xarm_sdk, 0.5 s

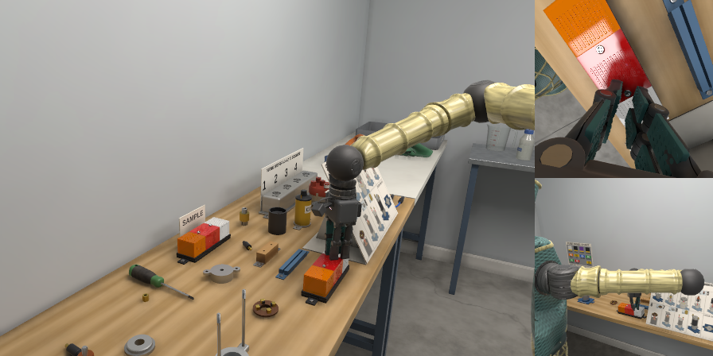R 577 -296 936, 0 0 -100, 69 -72 0, 17. Camera 284 647 1435, 45 -84 -31, -88 -48 3
arm.set_servo_cartesian([577.2, -296.0, 936.2, -179.9, 0.0, 43.5])
arm.set_gripper_position(128)

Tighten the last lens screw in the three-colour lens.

arm.set_servo_cartesian([589.7, -300.5, 934.7, -179.9, -0.1, 100.2])
